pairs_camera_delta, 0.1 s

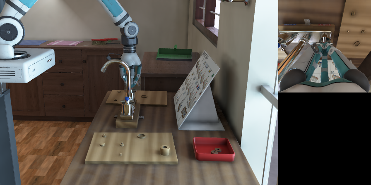R -41 -42 1520, 1 95 30, 84 -17 51, 4, tips 0 -9 149, 10 -3 152, 6 8 150, -6 8 149, -9 -3 152. Base. Camera 1352, 0 -95 -30

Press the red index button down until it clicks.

position x=-3 y=+18 z=+5 rotation rx=+0.0 ry=-0.2 rz=+0.4 grip=-4 thumb thumb_x=+0 thumb_y=+12 thumb_z=-6 index index_x=-18 index_y=+6 index_z=-9 middle middle_x=-10 middle_y=-12 middle_z=-9 ring ring_x=+8 ring_y=-11 ring_z=-9 little little_x=+18 little_y=+6 little_z=-9 | base forward=+0 left=+0 turn_left=+0.0
